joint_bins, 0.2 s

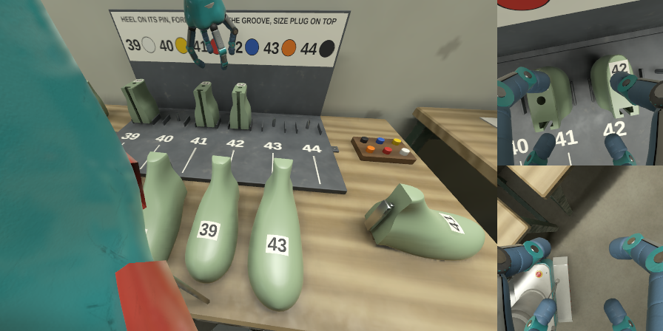R joints 80 88 -86 136 -107 67 29, 383 -325 225, 31 -1 -95, -72 -66 -23, 65, tips 0 -40 123, 39 0 123, 0 39 123, -39 0 123. L joints 87 104 -106 121 -107 57 30, 389 514 206, 29 20 -94, 94 -22 25, 67, tips 0 40 123, 40 0 123, 0 -40 123, -40 0 123. Torso joints 513. Base. Head 51 43. Camera 128 65 312, 46 57 -68, 78 -63 0

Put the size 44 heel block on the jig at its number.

128 128 128 128 128 128 128 134 128 128 128 128 128 128 128 128 128 128 128 128 123 160 127 133 140 113 72 137 128 128 128 128 128 128 128 128 128 128 128 128 128 128 128 128 128 128
